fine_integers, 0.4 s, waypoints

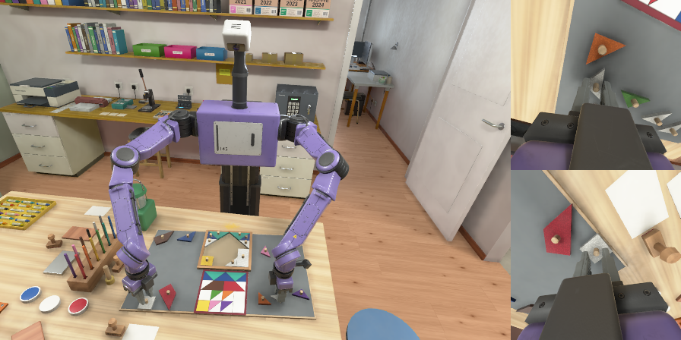R 588 -283 50, 0 0 -100, 87 -50 0, 23. L 550 183 32, 0 0 -100, -99 -16 0, 23. Base. Camera 1161 67 907, -86 1 -51, -1 100 4
58841,-28322,4969,-27209,-15678,-10,2304,54977,18318,3187,-23895,20370,-75,2306,0,0,0

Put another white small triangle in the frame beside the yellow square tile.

58839,-28326,4969,-27208,-15677,-11,2304,55015,18313,3572,-23896,20368,-77,806,0,0,-1
